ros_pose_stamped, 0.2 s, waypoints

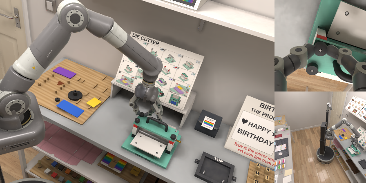R 631 -64 143, 0 0 -100, 79 -61 0, 19, tips 0 -22 175, 30 94 176, 0 20 178, -30 95 176. Camera 45 -854 1011, 45 66 -60, 88 -46 15
pose: {position: {x: 0.6309, y: -0.0645, z: 0.1426}, orientation: {x: -0.897, y: -0.442, z: 0.000, w: 0.000}}
gripper: {position: 0.0186}
thumb: {thumb_x: 0.0000, thumb_y: -0.0217, thumb_z: 0.1748}
index: {index_x: 0.0303, index_y: 0.0943, index_z: 0.1762}
middle: {middle_x: 0.0000, middle_y: 0.0201, middle_z: 0.1779}
ring: {ring_x: -0.0303, ring_y: 0.0945, ring_z: 0.1762}

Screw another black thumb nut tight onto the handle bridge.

pose: {position: {x: 0.6309, y: -0.0645, z: 0.1427}, orientation: {x: -0.899, y: -0.439, z: 0.000, w: 0.000}}
gripper: {position: 0.0238}
thumb: {thumb_x: 0.0000, thumb_y: -0.0251, thumb_z: 0.1749}
index: {index_x: 0.0303, index_y: 0.0949, index_z: 0.1760}
middle: {middle_x: 0.0000, middle_y: 0.0236, middle_z: 0.1780}
ring: {ring_x: -0.0303, ring_y: 0.0948, ring_z: 0.1761}
